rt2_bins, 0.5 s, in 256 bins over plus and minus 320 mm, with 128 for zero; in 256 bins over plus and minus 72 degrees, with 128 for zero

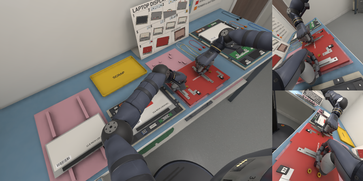R 467 -409 5, -11 10 -99, 14 99 8, 0, tips 17 39 106, 19 53 108, 6 45 63, -10 43 56, -22 42 51. L 470 -235 4, -12 -9 -99, -8 99 -8, 0, tips 17 -39 106, 19 -53 108, 6 -45 62, -10 -43 56, -22 -42 51. Base. Camera 216 185 634, 50 -30 -82, -57 -82 -5

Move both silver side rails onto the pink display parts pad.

0 128 128 132 128 129 128 234 128 125 129 127 133 128 128 128 130 128 127 130 128 127 129 128 128 132 128 128 128 232 128 131 128 127 123 128 128 128 130 128 128 129 128 129 129 128 128 128
